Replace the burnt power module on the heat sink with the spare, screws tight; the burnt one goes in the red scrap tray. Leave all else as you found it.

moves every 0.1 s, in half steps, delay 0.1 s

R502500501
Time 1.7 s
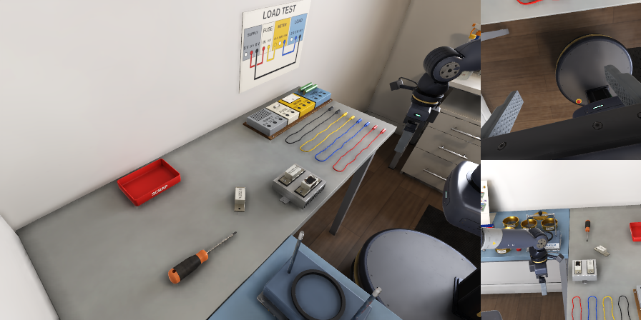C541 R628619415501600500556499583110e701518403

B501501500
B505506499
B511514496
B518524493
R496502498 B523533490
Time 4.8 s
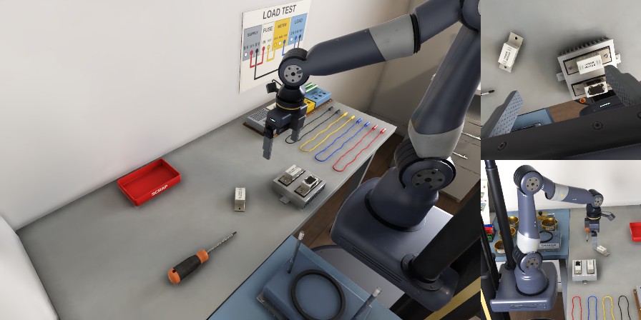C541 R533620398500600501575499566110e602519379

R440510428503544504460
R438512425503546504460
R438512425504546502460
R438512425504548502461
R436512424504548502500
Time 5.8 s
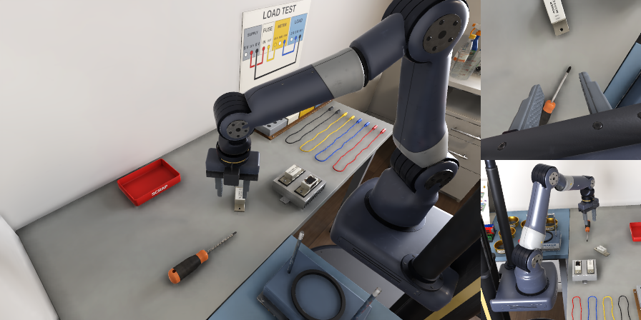C541 R498627357502599510599499485049e569532365

R439512423504548500500
R440510426504546500500
R439510423504548497500
R440514424504546497500
R447528434503540499500
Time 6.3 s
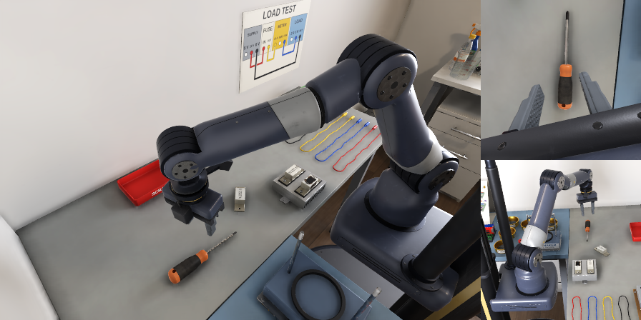C541 R481630336509599513582499443049e551551353

R456540446503534499500
R475544469500522500500
R491540486
R499520497499502502500
hold
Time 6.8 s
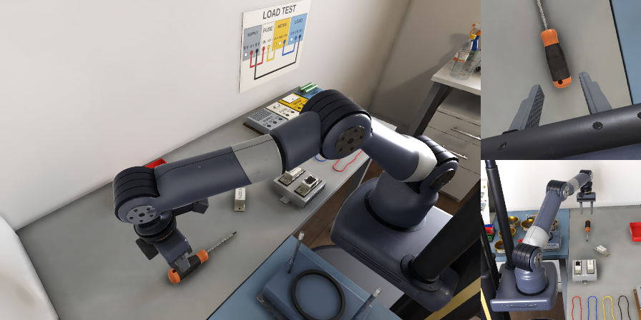C541 R473640326513598512568500427049e543565348

hold
hold
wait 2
R504496502
hold
hold
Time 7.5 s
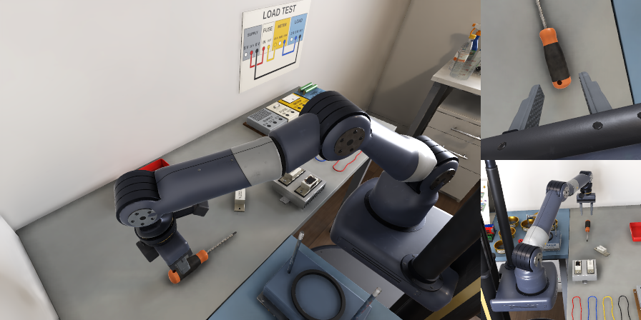C541 R473640326513599512568500427049e543565348

hold
R502520505
R503542508
R502558510
R502560510
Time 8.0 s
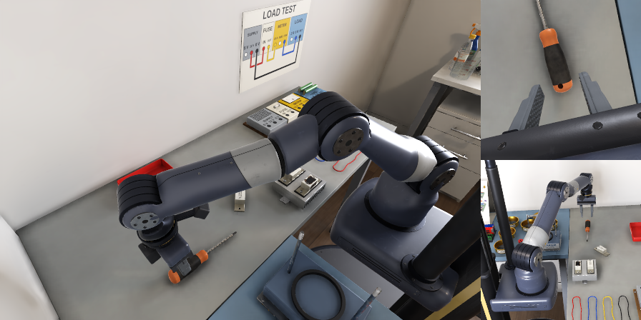C541 R473646327513598512568500427049e542567348

R503556506
R503544504
R502526501
hold
hold
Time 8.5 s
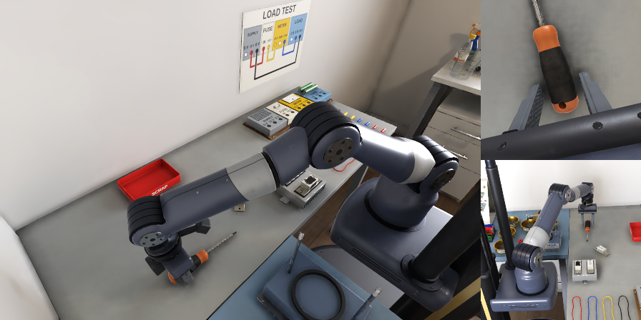C541 R473658329513598512568500427049e540570348

R502496501500500500460
R502498501500500500460
R500498500500500500460
R502498501500500500461
R502498501
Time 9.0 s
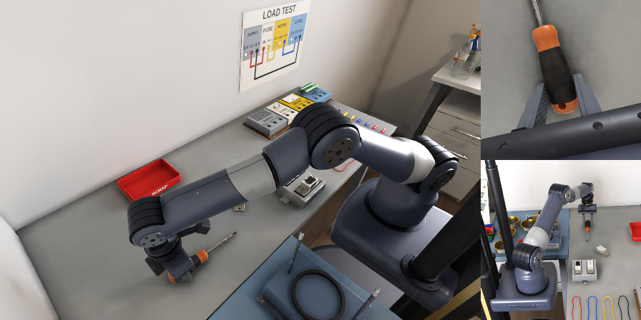C541 R473658328513598512568500427033e540570348

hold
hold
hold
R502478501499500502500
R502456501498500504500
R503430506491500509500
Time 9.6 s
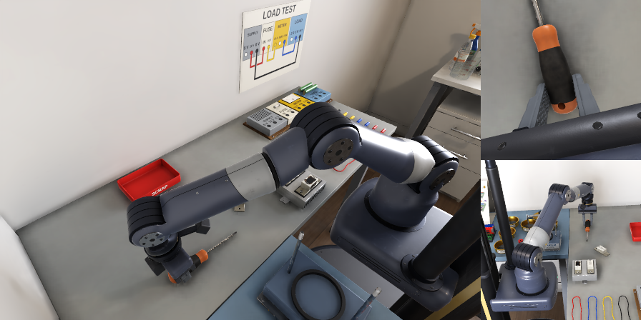C541 R473655328512599511568500427033e542567348

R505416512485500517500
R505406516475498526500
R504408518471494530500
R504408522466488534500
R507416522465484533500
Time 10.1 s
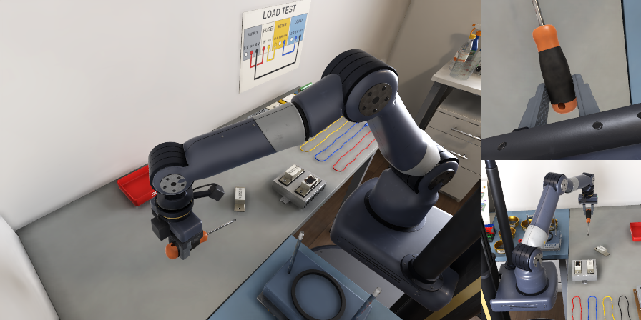C541 R473632332491599491571500429031e558542360

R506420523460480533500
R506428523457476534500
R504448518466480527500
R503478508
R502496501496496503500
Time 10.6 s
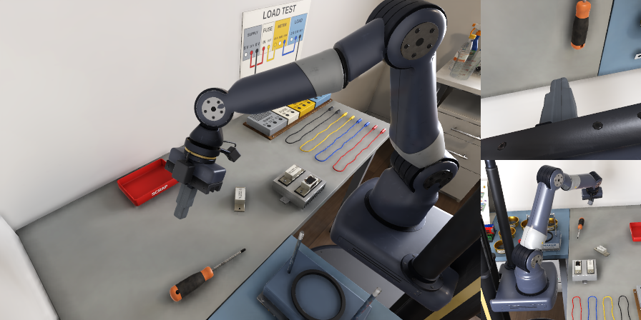C541 R475615337469585456582500443000e570532371

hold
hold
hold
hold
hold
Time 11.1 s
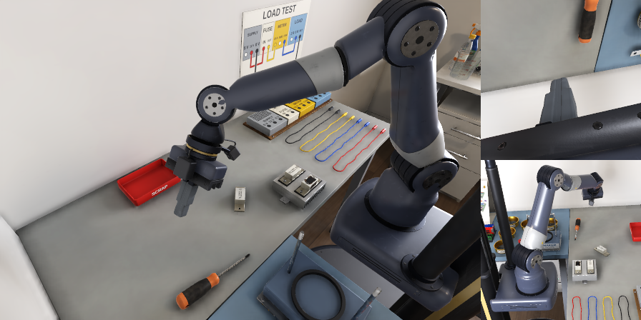C541 R475615337470584456582500443000e570532371

hold
R505504494503484499540
R509508487504464497540
R511516479506442497540
R513522475510424498540
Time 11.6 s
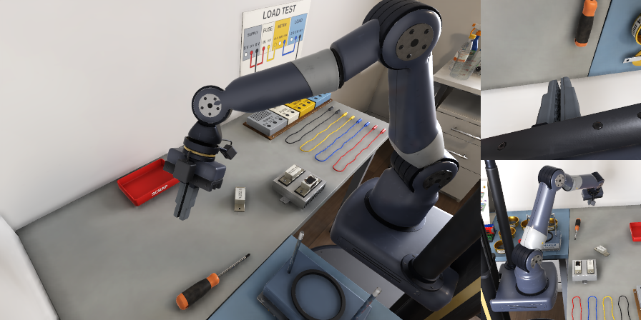C541 R476617335479586453591500460013e564535370

R516526474512414499532
R517526473513410500500
R516524474512410502500
R515526476512406504500
R513526480511408506500
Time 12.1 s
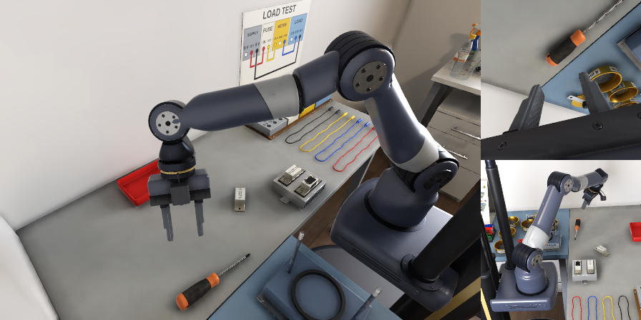C541 R479624328516591462592500540049e549551363

R512526477509408509500
R509524478508408511500
R507524479507408513500
R505526478505408512500
R503524477502408513500
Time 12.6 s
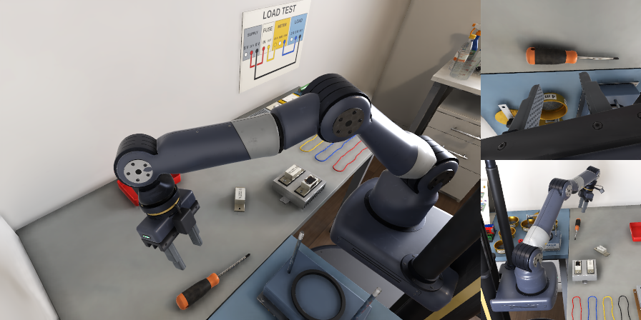C541 R481631322529595491528500596049e544563351

R503524477500408513500
R500524478497410514500
R501530476496414512500
R499534479497428510500
R500538487496454507500
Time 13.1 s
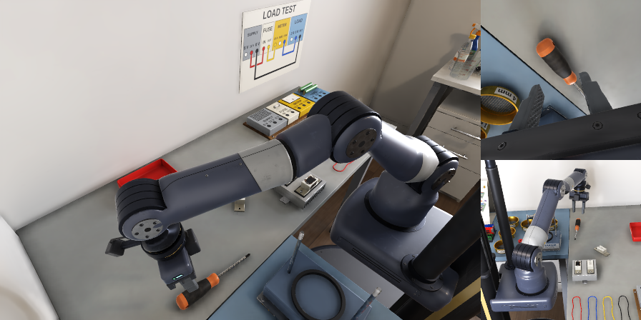C541 R481639315517598510448500586049e547563343

R501536494498478504500
R502522501
R502506501
hold
hold
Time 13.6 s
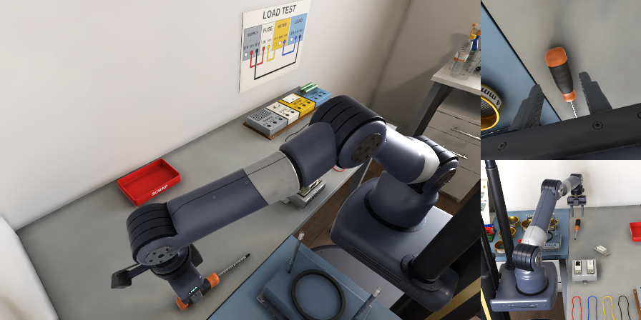C541 R481645314513598512435499576049e547564342

R502514501
R500528500
R499542502
R499546502500502500500
R499540502
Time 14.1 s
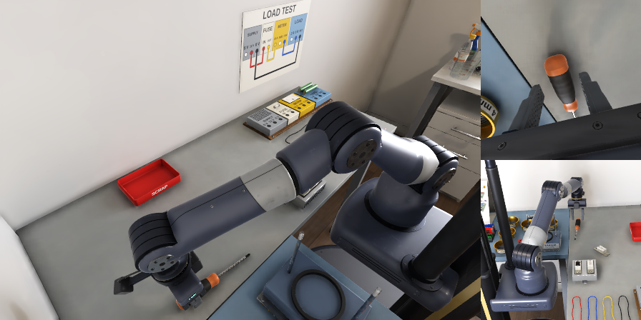C541 R480653314513598512436499577049e545567341

R500530500
R500514500
R502504501
hold
R502498501500500500460
R502498501500500500460
